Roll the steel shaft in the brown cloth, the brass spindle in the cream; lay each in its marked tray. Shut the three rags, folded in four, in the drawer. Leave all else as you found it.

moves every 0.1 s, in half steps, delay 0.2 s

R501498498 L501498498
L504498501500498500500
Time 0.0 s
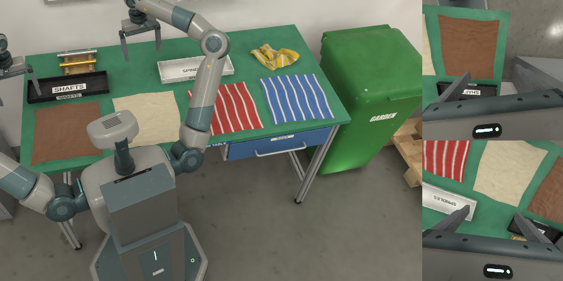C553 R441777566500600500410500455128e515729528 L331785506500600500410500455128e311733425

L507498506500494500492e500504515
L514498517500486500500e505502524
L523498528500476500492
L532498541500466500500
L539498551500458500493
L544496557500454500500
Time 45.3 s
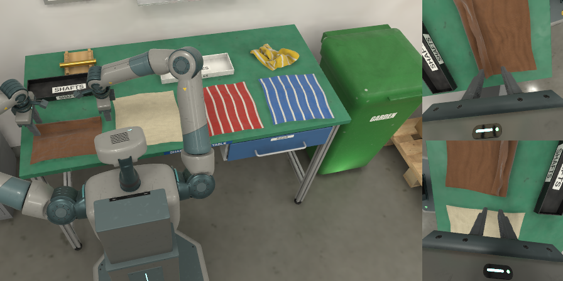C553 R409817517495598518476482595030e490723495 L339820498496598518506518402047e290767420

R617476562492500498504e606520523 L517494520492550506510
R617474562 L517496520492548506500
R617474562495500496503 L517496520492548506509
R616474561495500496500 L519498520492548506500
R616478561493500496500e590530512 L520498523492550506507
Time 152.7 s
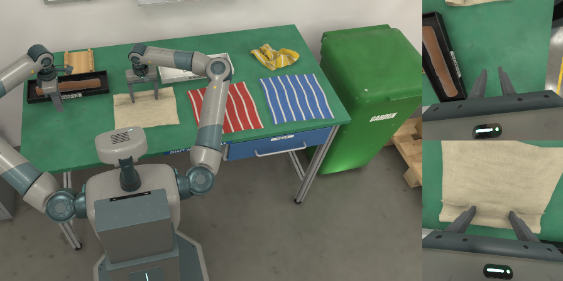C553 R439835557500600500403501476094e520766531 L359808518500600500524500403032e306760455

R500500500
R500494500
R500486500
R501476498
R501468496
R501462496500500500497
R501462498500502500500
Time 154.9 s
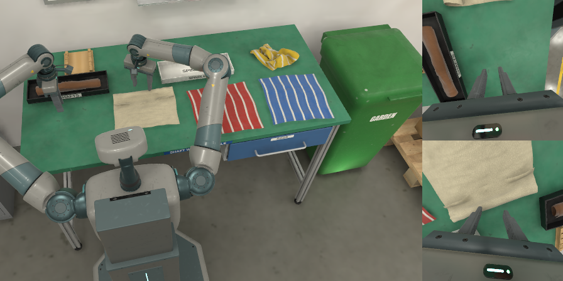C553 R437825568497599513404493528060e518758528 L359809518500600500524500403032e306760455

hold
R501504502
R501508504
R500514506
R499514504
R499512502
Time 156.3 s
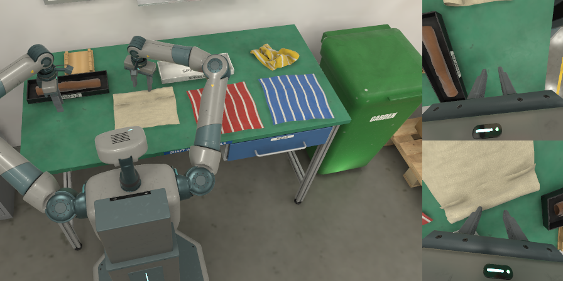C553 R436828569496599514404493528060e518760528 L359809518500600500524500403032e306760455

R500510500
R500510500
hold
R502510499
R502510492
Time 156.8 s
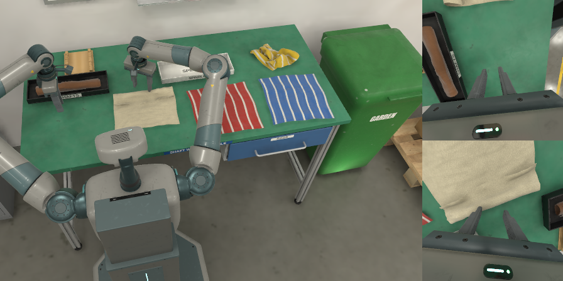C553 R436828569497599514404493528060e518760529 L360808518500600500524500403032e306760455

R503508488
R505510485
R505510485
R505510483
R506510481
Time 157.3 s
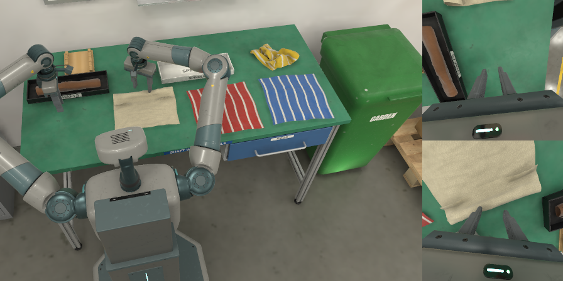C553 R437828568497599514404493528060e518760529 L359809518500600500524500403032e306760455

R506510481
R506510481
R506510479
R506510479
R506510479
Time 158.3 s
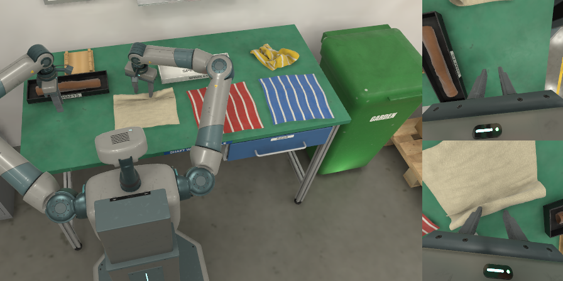C553 R438829560497599514404493528060e522758527 L359808518500600500524500403032e306760455

R505510483
R504508487
hold
hold
hold
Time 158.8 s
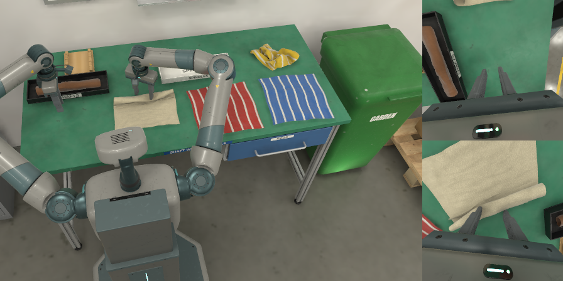C553 R439829558498599514404494529060e523758527 L359808518500600500524500403032e306760455

hold
hold
R501506496
R502508492
R503508488
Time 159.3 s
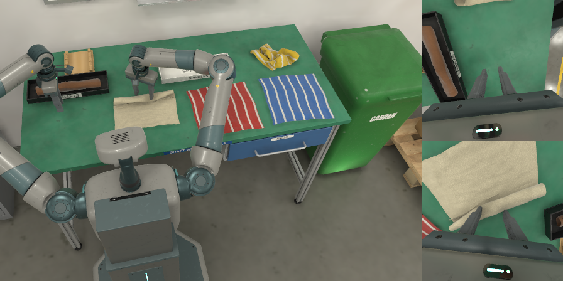C553 R439830557497599514404493529060e523758527 L359808518500600500524500403032e306760455

R505508485
R505508483
R506508479
R507510477
R507510475
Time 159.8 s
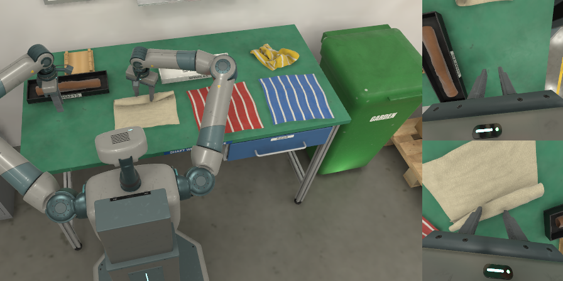C553 R440830556496599515405492529060e525758526 L360808518500600500524500403032e306760455

R507510477
R507512477
R509512478
R509510478
R509510478
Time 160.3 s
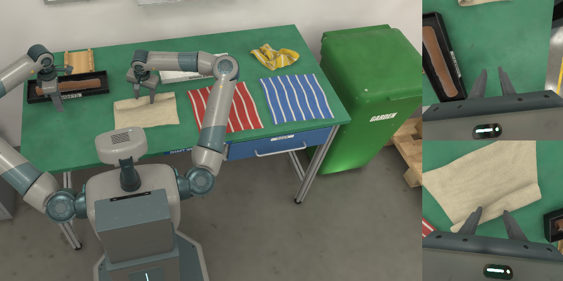C553 R440830552495599515405491529060e527758526 L360808518500600500524500403032e306760455

R509512478
R508512479
R508510481
R506510485
R505510489
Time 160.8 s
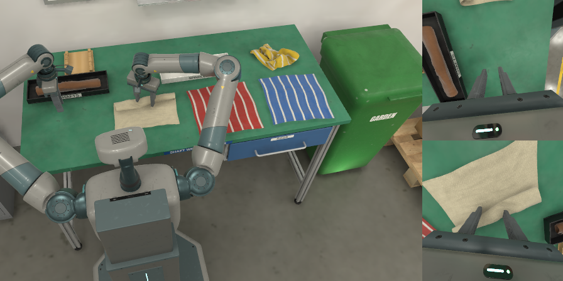C553 R441830548495599515405491529060e528757525 L359808518500600500524500403032e306760455

hold
hold
hold
R503508497
R503506497
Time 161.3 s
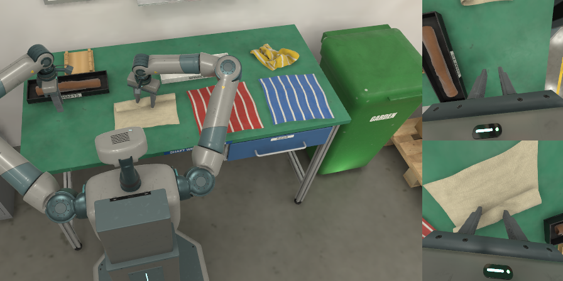C553 R442830546495599515405491528060e529757524 L359808518500600500524500403032e306760455

R503504497
R503500497
R503496497
R503490497
R503482497
R501476496
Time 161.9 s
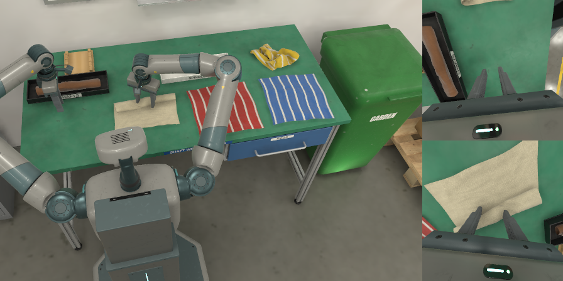C553 R442830546496599514404492528060e529757524 L359809518500600500524500403032e306760455

R498474508
R493478523
R490482541
R489486551
R490488549e476504510
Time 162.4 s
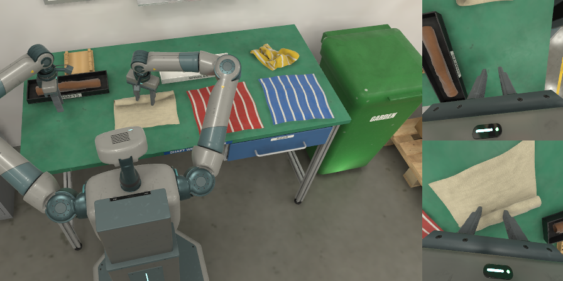C553 R442826547497599514404493528060e528755524 L360808518500600500524500403032e306760455

R492490541
R495494526
hold
hold
hold
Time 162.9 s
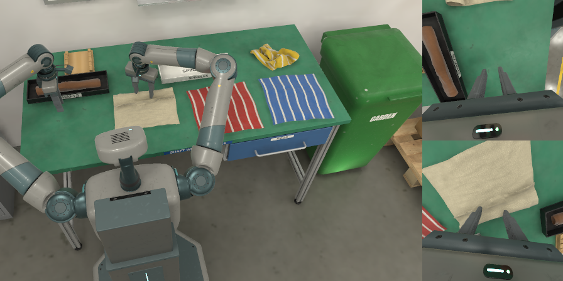C553 R440824556497599514404493529060e524756525 L359808518500600500524500403032e306760455

hold
hold
R501504502496500499500
R501508504492500498500
R500518506488500497500
R500522506488500497500
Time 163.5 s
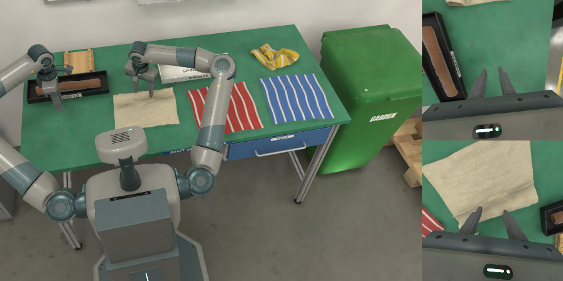C553 R439824557497599513404493529060e524756526 L359808518500600500524500403032e306760455

R501522504
R501518502
hold
hold
hold
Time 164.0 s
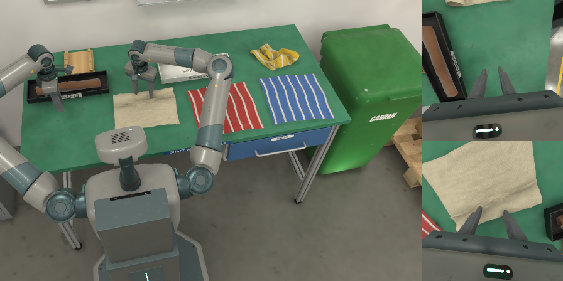C553 R439828558499600507404497529060e522759528 L359809518500600500524500403032e306760455

hold
R501500498
R501502498
R501504498
R501506498
R500508500
R502510501
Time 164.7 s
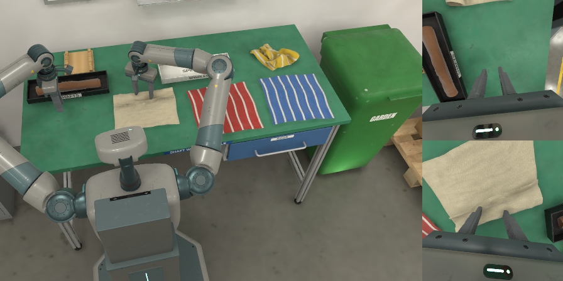C553 R439829558499600507404497529060e522760528 L359809518500600500524500403032e306760455

hold
R502508499
hold
R503506497
hold
hold
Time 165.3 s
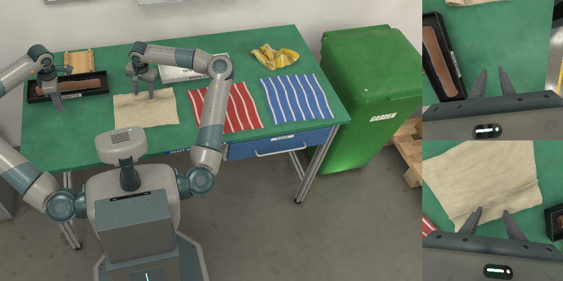C553 R439829558498600508404495529060e522760528 L360808518500600500524500403032e306760455

R502506501
R501506504
R499506510
R498506514
R497506516
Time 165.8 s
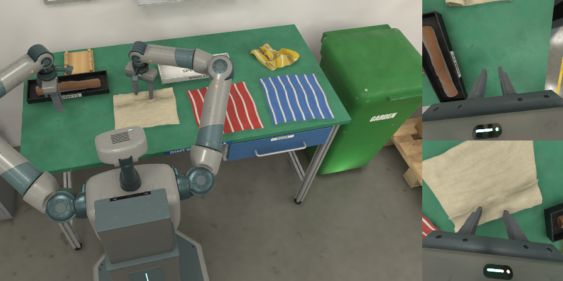C553 R439829559498600508404495529060e522761529 L360808518500600500524500403032e306760455

R497504516
R497504516
R497504518
R496504520
R496504522
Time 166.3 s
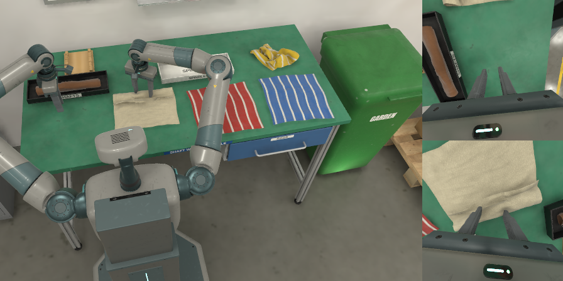C553 R438830562498600507404496529060e520762529 L359809518500600500524500403032e306760455

R496504522
R496502522
R496502522
R495504524
R495506524
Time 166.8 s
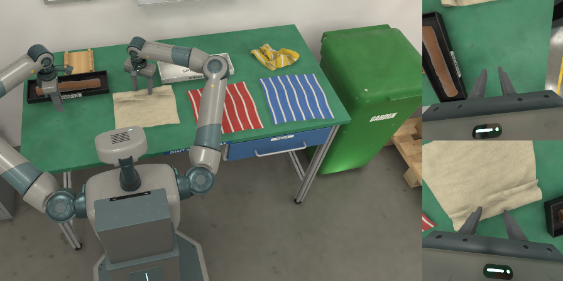C553 R437830566499600507404497529060e517762530 L359808518500600500524500403032e306760455

R495506524499500502500
R498506522
R498506520
R498506520
R499506518
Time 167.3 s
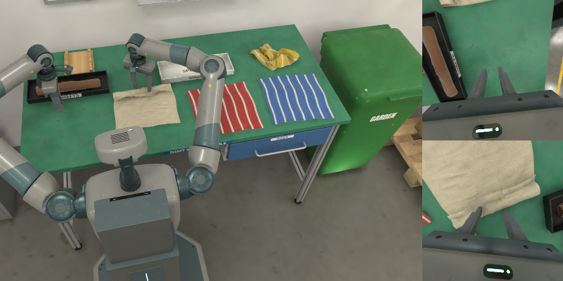C553 R436829570499600507404497529060e515763531 L359808518500600500524500403032e306760455

R497506518
R497506516
R499506512
R500506508
hold
